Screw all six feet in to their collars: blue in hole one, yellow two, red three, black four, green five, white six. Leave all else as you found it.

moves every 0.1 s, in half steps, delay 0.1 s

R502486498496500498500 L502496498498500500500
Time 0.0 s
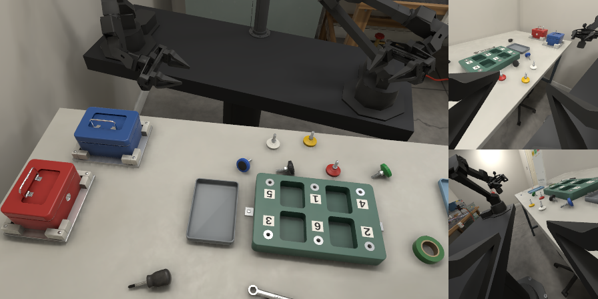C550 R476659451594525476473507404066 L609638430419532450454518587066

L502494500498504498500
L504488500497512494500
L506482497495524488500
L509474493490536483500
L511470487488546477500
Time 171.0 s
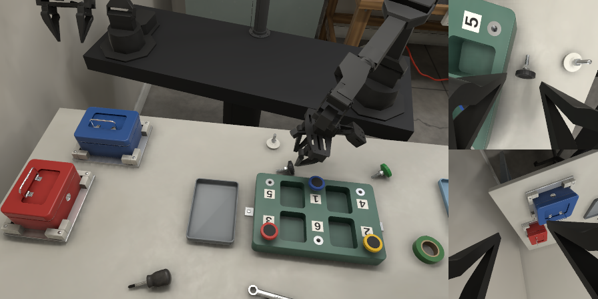C550 R397627449493580441599500487066 L552668382475597499503502600048

L498520504
L498510502500498500500
hold
hold
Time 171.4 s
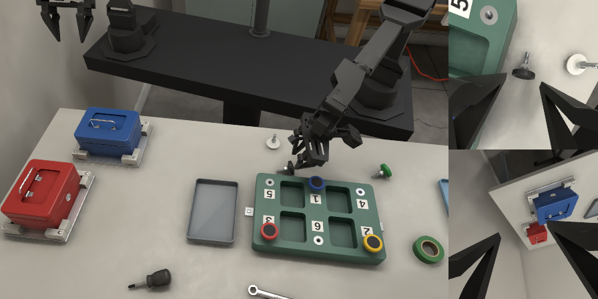C550 R397627449493580441599500487066 L552673383478598501496498600048

L496506504500498502500
L494516505500496502500
L490532505500494502500
L488544505500492502500
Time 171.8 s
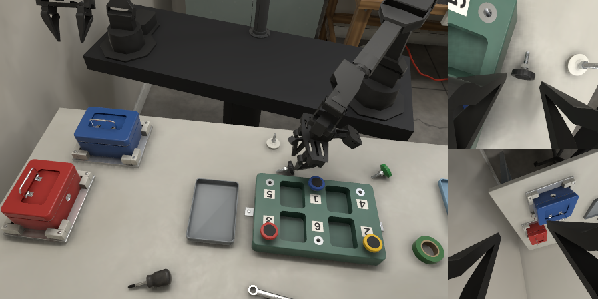C550 R397627449493580441599500487066 L552674383478597501495498600048

L486548503
L488546503
L492536503
L496526502500500500500
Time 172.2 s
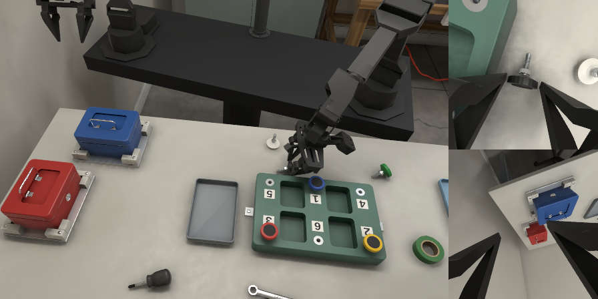C550 R397627449493580441599500487066 L550682383477597500492498600048

hold
hold
hold
L498500502498502500460
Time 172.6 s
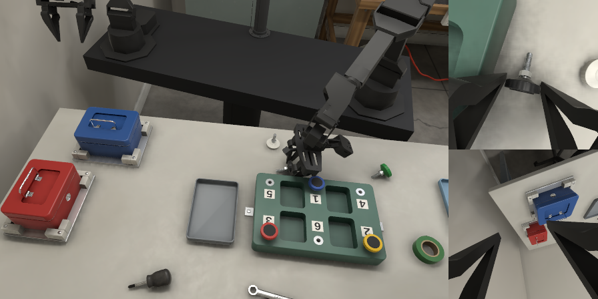C550 R397627449493580441599500487066 L550684383478597500492498600048

L498498502498502502460
L498498502498502500460
L498498502498500502490
L498496502500500500490
L498496502500500500490
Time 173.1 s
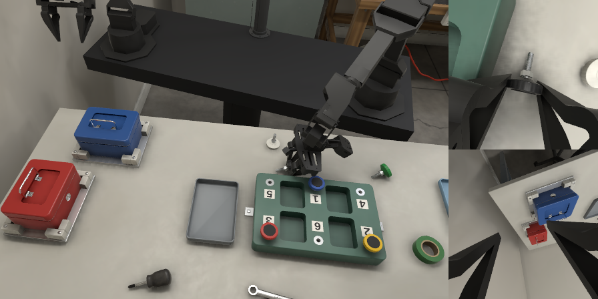C550 R397627449493580441599500487066 L550684383478597500492498600036

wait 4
L496466496494502503500
L495436492488504505500
L501408494478512502500
L509382493466520501500
L521358482447532497500
L534352473431540492500
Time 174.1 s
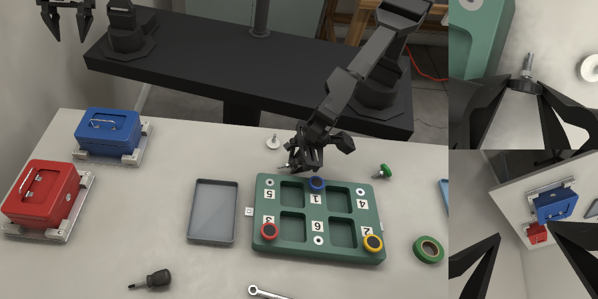C550 R397627449493580441599500487066 L551679383479598496496504600036

L549352462420546485500
L560354453416550477500
L574364445419550469500
L581374441420550461500
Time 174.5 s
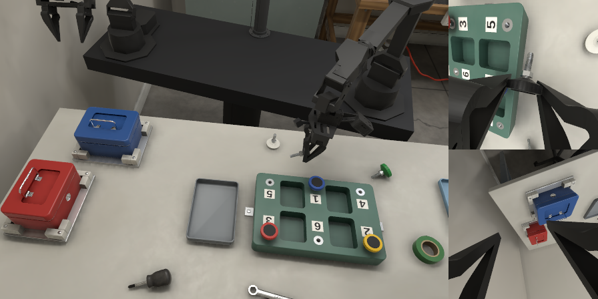C550 R397627449493580441599500487066 L558662378484593467520536591036

L585390442426548454500
L589406444429546448500
L592422446434546440500
L592442446440546435500
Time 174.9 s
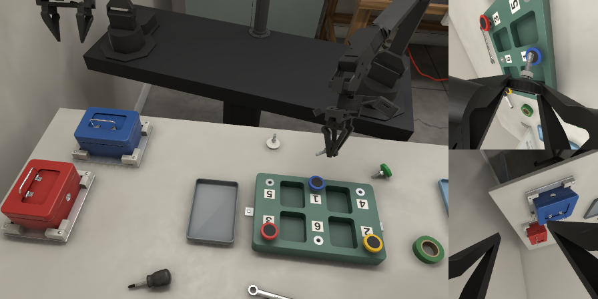C550 R397627449493580441599500487066 L570649369492578438553556564036

L590474446452548428500
L582506451463548423500
L573530459475546424500
L559550469486544429500
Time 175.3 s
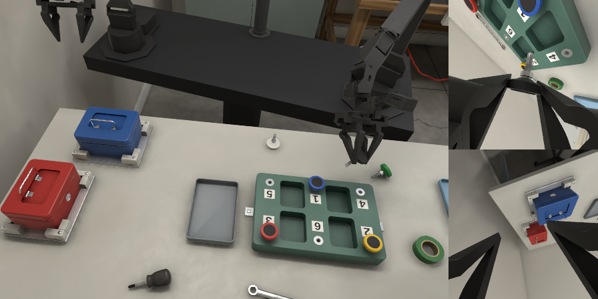C550 R397627449493580441599500487066 L583646361500561421584543533036

L544566478495536440500
L529570487500526456500
L518562494502516472500
L508550499503510484500
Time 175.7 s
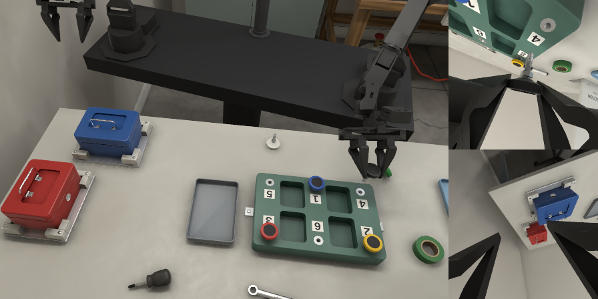C550 R397627449493580441599500487066 L591653357503555417598516514036

L504536500
L502522500
L504512500
hold
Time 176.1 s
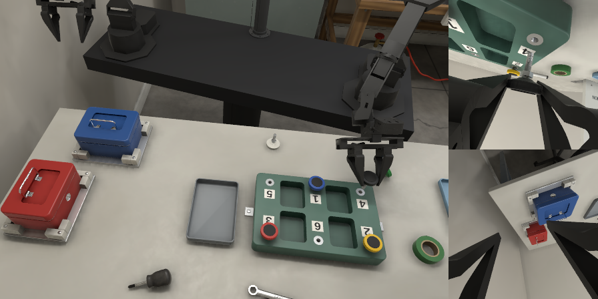C550 R397627449493580441599500487066 L592661356504556417599506509036

hold
hold
L502506498
L502510498502500498500
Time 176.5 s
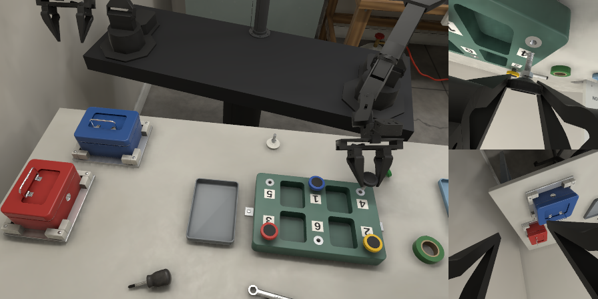C550 R397627449493580441599500487066 L592662356503556417599506508036

L502516498
L500518500504500496500
L500518500
L502518500504500498500
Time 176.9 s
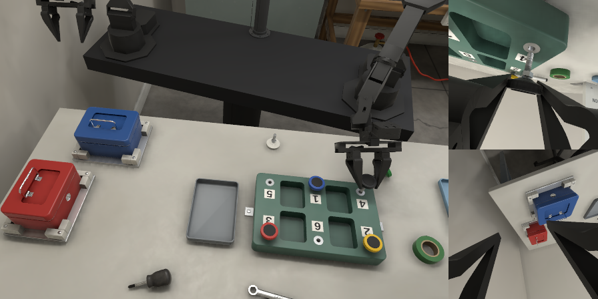C550 R397627449493580441599500487066 L592665356504558418600505508036

L500512500
L500506500502500498500
hold
hold
L500488496496514500500
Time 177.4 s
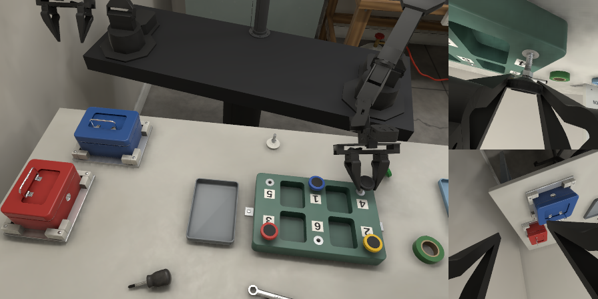C550 R397627449493580441599500487066 L592666357504559419600504508036

L497476494492530503500
L495472494490544503500
L496470496490550503500
L496470496492546503500
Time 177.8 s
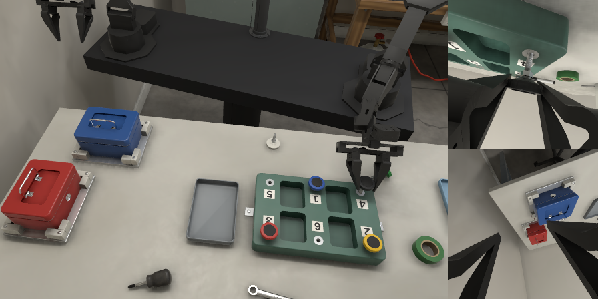C550 R397627449493580441599500487066 L591666356492557418600504493036

L496470498492540501500
L496470498494532501500
L496472498494524501500
L498472498494516499500
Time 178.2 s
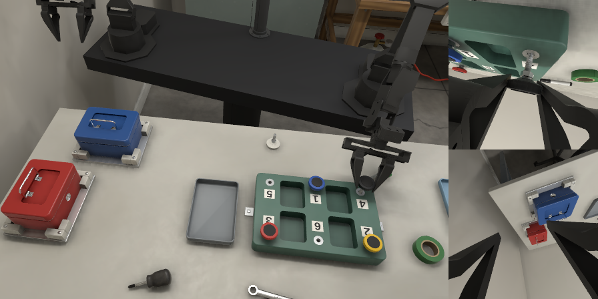C550 R397627449493580441599500487066 L590666356475557422596505473036

hold
hold
L502474496492494501516
L503476494490486503500
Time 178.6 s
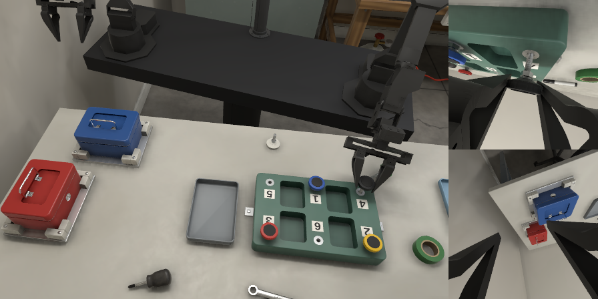C550 R397627449493580441599500487066 L590666356472557423595504468036

L505478493490476503500
L505482493493470507500
L506490495495468507500
L508500497500470504500
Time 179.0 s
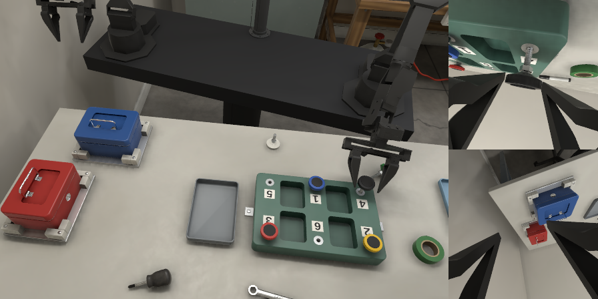C550 R397627449493580441599500487066 L591664356480554418598502478052

L508510499508478499500
L504516498516488499500
L493516495518498500500
L483514493518502504500
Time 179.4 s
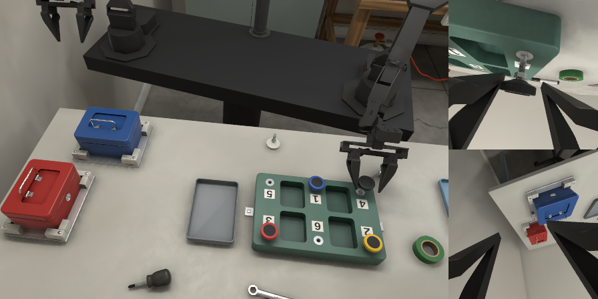C550 R397627449493580441599500487066 L592667356490559420599501488052

L479508490517504509500
L485500489515502507500
L493496489512500505500
L501494488514498503500
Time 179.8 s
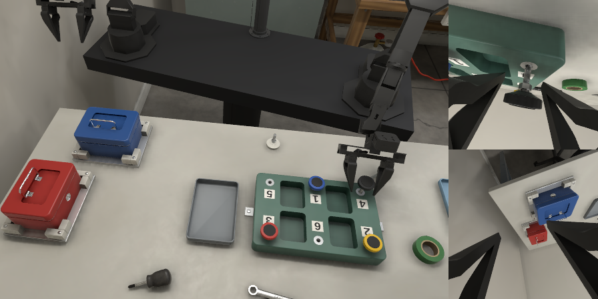C550 R397627449493580441599500487066 L590670357487567427599503485052

L503494488518496500500
L496494482520496500490
L475492462516496503500
L463486443
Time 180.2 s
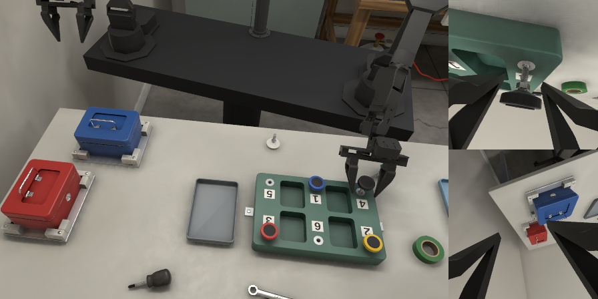C550 R397627449493580441599500487066 L591671356489574434599501485052

L489470439499496506500
L524456458492496505500
L546460502
L548470544
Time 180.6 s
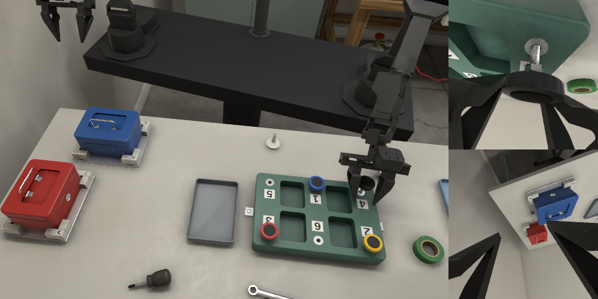C550 R397627449493580441599500487066 L590670349489576436599503486042

L537474579
L530478586494498501500
L500484568496498500500
L471490539498498500500
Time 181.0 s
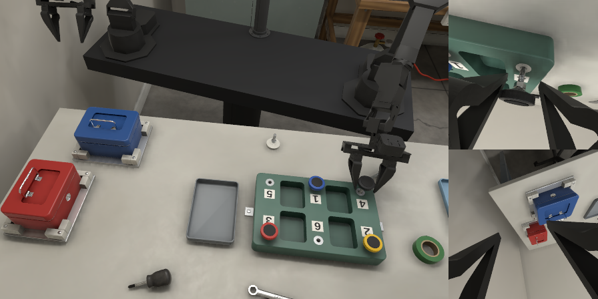C550 R397627449493580441599500487066 L592670360487576436599505486044

L453494492
L449492448498504500500
L464494413
L473488402
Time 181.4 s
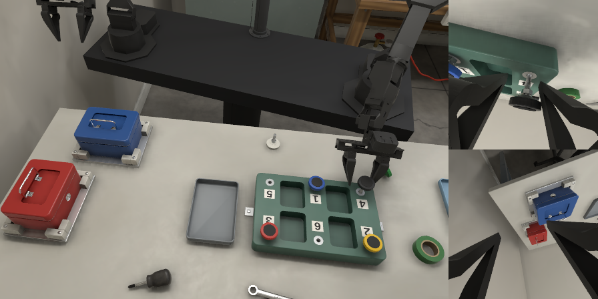C550 R397627449493580441599500487066 L590671360490577437599504489045

L497472420492504503500
L528456451490502505500
L544458498
L544466540
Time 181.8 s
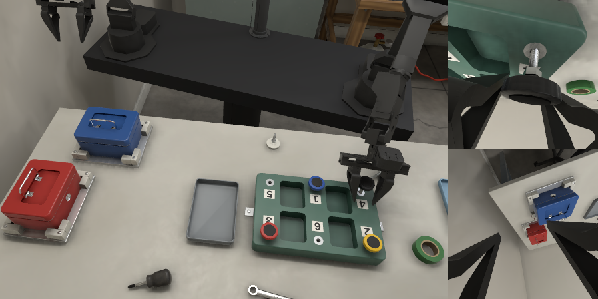C550 R397627449493580441599500487066 L590671350489576436599503486042

L537472573492498503500
L529476580
L502482564494498501500
L473490535496498500500
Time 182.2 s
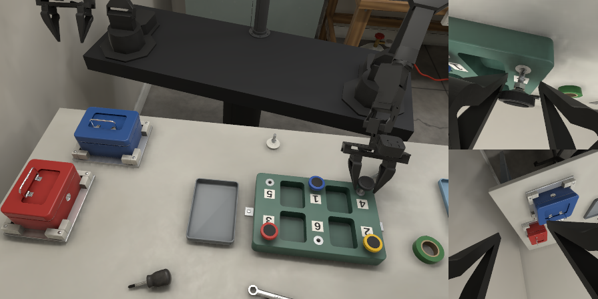C550 R397627449493580441599500487066 L593671360487576436599505486044

L453492486498500500500
L447492444498502500500
L462494411
L471490402
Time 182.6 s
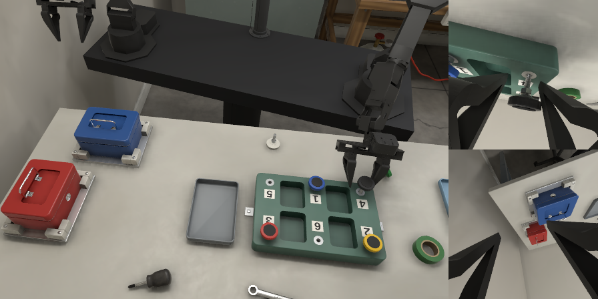C550 R397627449493580441599500487066 L590672359490577436599504489044

L497474424494504503500
L528462455490502505500
L544462502
L546470546492498505500
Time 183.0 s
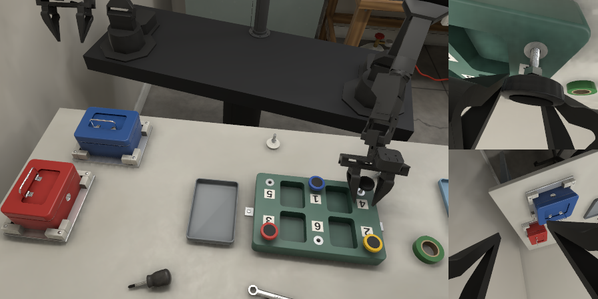C550 R397627449493580441599500487066 L590671349489576436599503486042

L537474579
L530478586
L500484566494498499500
L469490537496498500500
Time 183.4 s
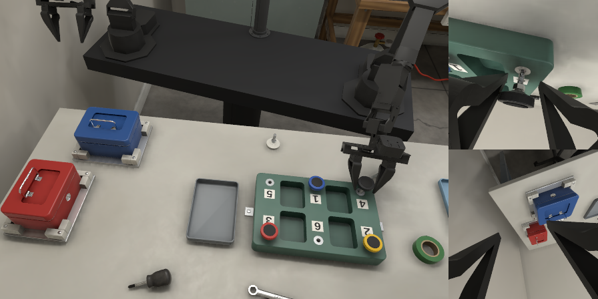C550 R397627449493580441599500487066 L593671360487576436599505486043

L447494489498500500500
L444494453500504500500
L461496443
hold
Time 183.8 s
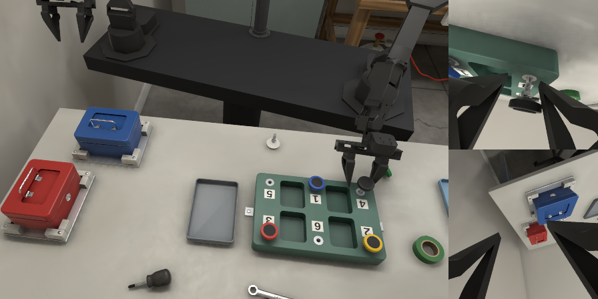C550 R397627449493580441599500487066 L590673360490577437599504490045

hold
hold
hold
hold
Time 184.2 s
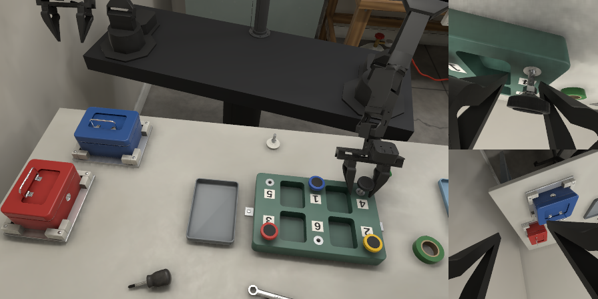C550 R397627449493580441599500487066 L589673356491577437599503489045

hold
L467484469
L471478442
L495464438494506505500
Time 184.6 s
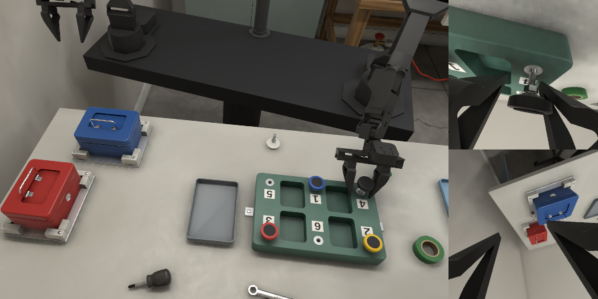C550 R397627449493580441599500487066 L589673355490577437599503489044

L524452456492504505500
L542452498
L548462538
L538464571490496505500
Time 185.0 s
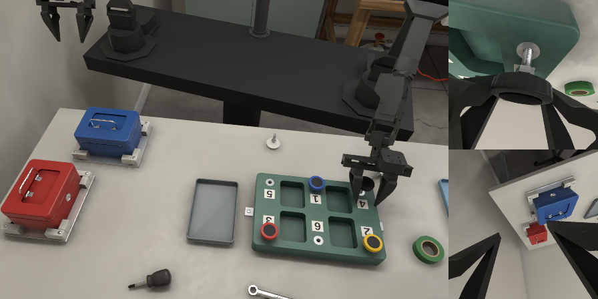C550 R397627449493580441599500487066 L591672351489578438599503486044

L533464581
L504470564492496501500
L475476536494498501500
L453482492496500500500
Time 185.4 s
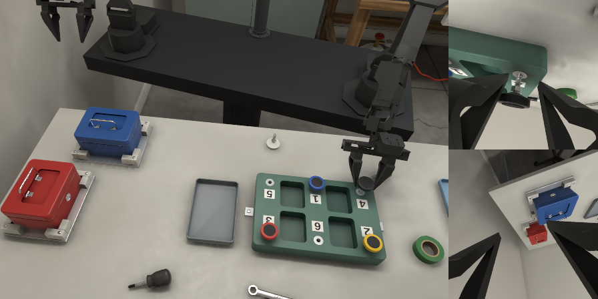C550 R397627449493580441599500487066 L593672362489577438599504488042

L448490454498502500500
L461492417
L471488404
L495472422494506503500
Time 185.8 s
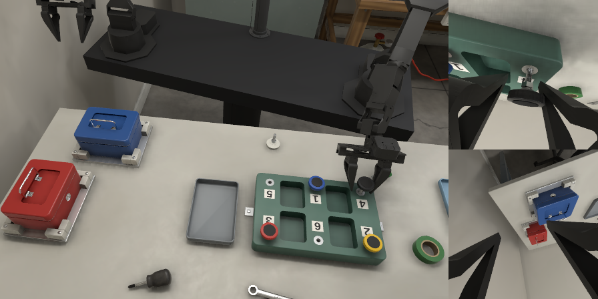C550 R397627449493580441599500487066 L589671356491578438599503489044

L526456452492504505500
L544458496490500505500
L546466538
L538470571
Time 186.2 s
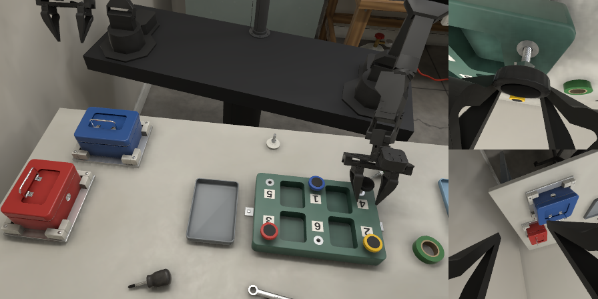C550 R397627449493580441599500487066 L591671351489578438599503486044

L533474581
L506480566492498501500
L477486540496496500500
L457490494498500500500
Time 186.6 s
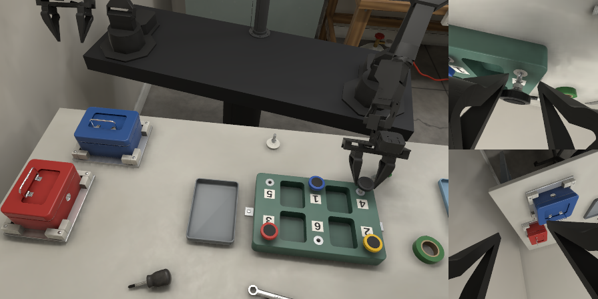C550 R397627449493580441599500487066 L593671363489577437599505488042

L451490450500502500500
L462492415500502500500
L473492402
L493476420494504503500
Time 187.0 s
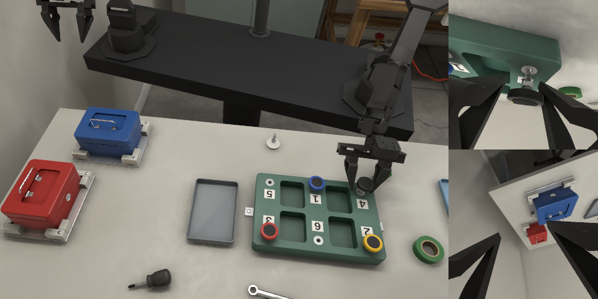C550 R397627449493580441599500487066 L590671357491578438599503489044

L524462448490502505500
L542460494
L547468536490498505500
L538474571
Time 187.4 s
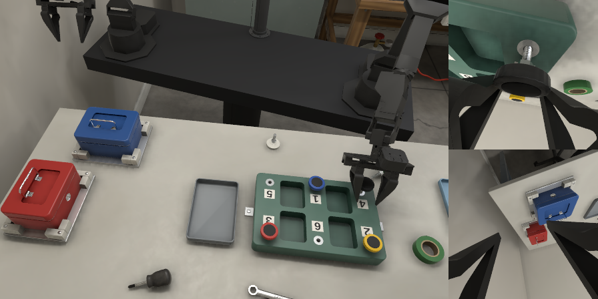C550 R397627449493580441599500487066 L591671351489577438599504487044

L533478583
L506482568494498499500
L475488540496498498500
L457492494500500498500
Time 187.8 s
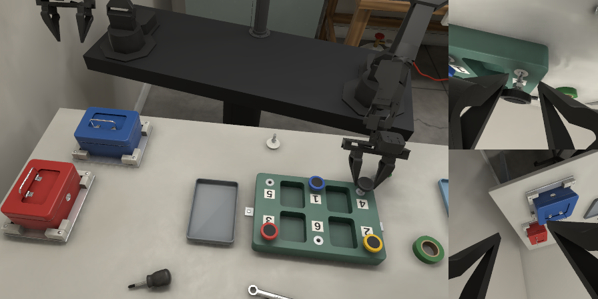C550 R397627449493580441599500487066 L593671362488577437599505487043

L450494454
L463496417500502500500
L473494404
L493478420494504505500
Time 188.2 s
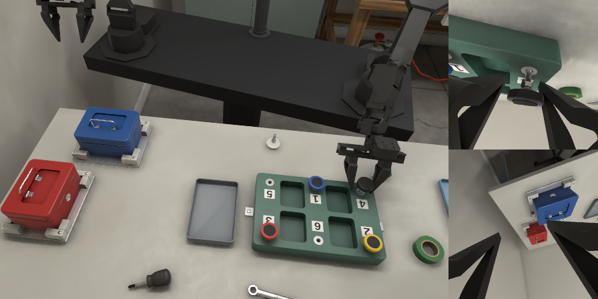C550 R397627449493580441599500487066 L590671357491578438599503488044

L526462448490502505500
L544462494
L547468536
L539474573
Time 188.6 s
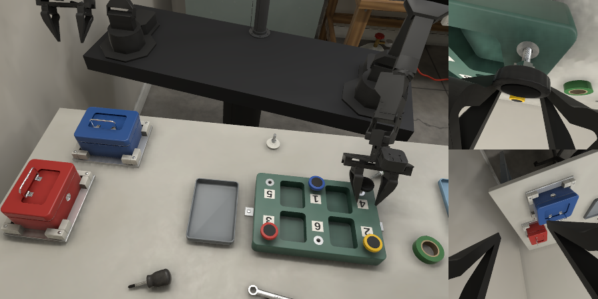C550 R397627449493580441599500487066 L591671351488577437599504486044

L535478583
L510482567494496501500
L480488542496496500500
L457492494500498500500
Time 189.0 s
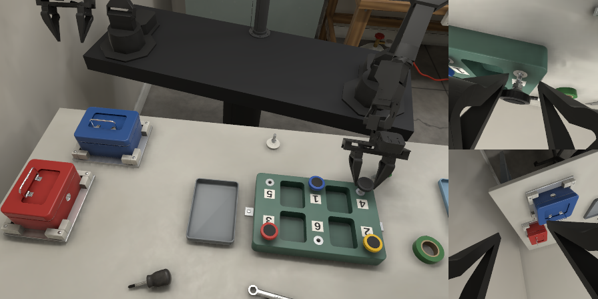C550 R397627449493580441599500487066 L594672363488577437599505488042

L448492456
L463494445500502498500
hold
hold
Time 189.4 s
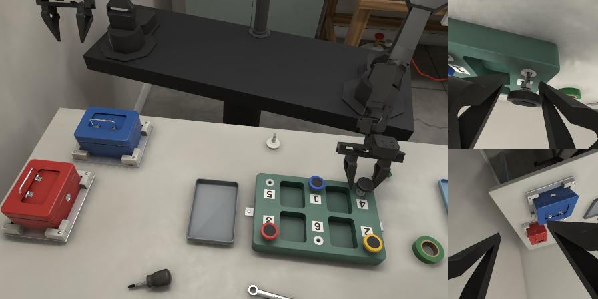C550 R397627449493580441599500487066 L590672359491578438599503489044

hold
hold
hold
L471488462496504504500
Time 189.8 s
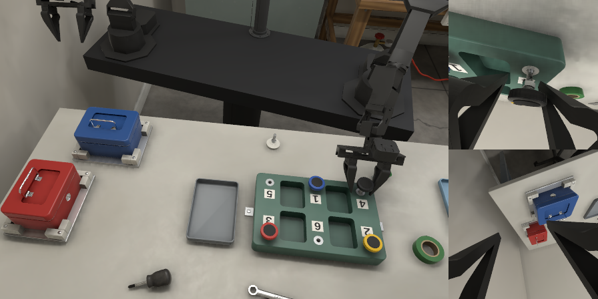C550 R397627449493580441599500487066 L590672357491578438599503489044

L472484436494504505500
L498470432492504505500
L526460454490504505500
L544460498
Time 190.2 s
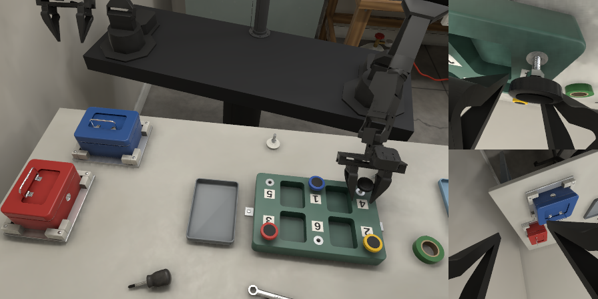C550 R397627449493580441599500487066 L589672352490578438599502488042

L546468540
L539472575
L536476585
L506482568494498501500
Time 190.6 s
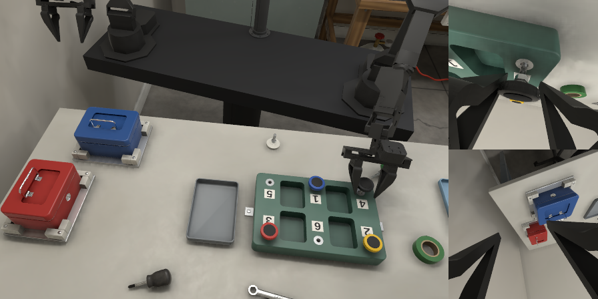C550 R397627449493580441599500487066 L592671357487577437599505486045

L475488540496496500500
L453492492498498500500
L445494451500502498500
L460496413
